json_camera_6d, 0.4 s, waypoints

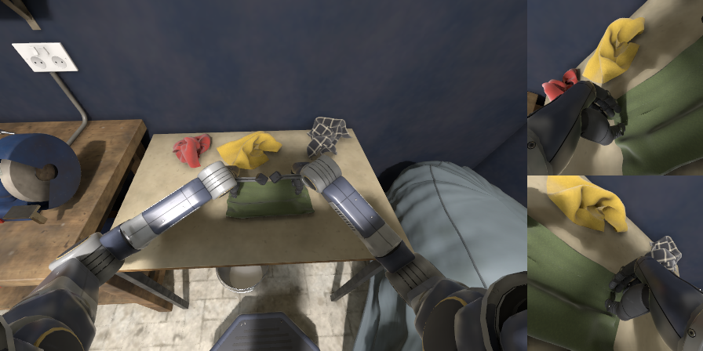R 111 40 713, 1 63 78, -7 -77 63, 19, tips 15 30 124, 21 64 126, 4 64 126, -13 65 122, -28 66 109. L -96 50 704, -1 62 78, 5 78 -62, 19, tips 15 -30 124, 21 -64 125, 4 -64 125, -13 -65 121, -28 -67 109. Base. Head -3 50. Camera 1402, 0 -64 -77
{"right": {"position": [0.111, 0.040, 0.713], "rotation": [-0.998, 0.055, -0.036, -0.065, -0.774, 0.630], "gripper": 0.019, "thumb": [0.015, 0.030, 0.124], "index": [0.021, 0.064, 0.126], "middle": [0.004, 0.064, 0.126], "ring": [-0.013, 0.065, 0.122], "little": [-0.028, 0.066, 0.109]}, "left": {"position": [-0.096, 0.050, 0.704], "rotation": [0.999, -0.034, 0.036, 0.049, 0.781, -0.622], "gripper": 0.019, "thumb": [0.015, -0.030, 0.124], "index": [0.021, -0.064, 0.125], "middle": [0.004, -0.064, 0.125], "ring": [-0.013, -0.065, 0.121], "little": [-0.028, -0.067, 0.109]}, "base": [0.000, 0.000, 0.000], "head": [-0.054, 0.872]}

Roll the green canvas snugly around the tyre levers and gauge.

{"right": {"position": [0.112, 0.047, 0.722], "rotation": [-0.998, 0.054, -0.036, -0.064, -0.776, 0.628], "gripper": 0.019, "thumb": [0.015, 0.029, 0.124], "index": [0.021, 0.064, 0.126], "middle": [0.004, 0.064, 0.126], "ring": [-0.013, 0.065, 0.122], "little": [-0.028, 0.066, 0.109]}, "left": {"position": [-0.096, 0.057, 0.713], "rotation": [0.999, -0.038, 0.036, 0.052, 0.783, -0.620], "gripper": 0.019, "thumb": [0.015, -0.030, 0.124], "index": [0.021, -0.064, 0.125], "middle": [0.004, -0.064, 0.125], "ring": [-0.013, -0.064, 0.121], "little": [-0.027, -0.067, 0.109]}, "base": [0.000, 0.000, 0.000], "head": [-0.055, 0.871]}
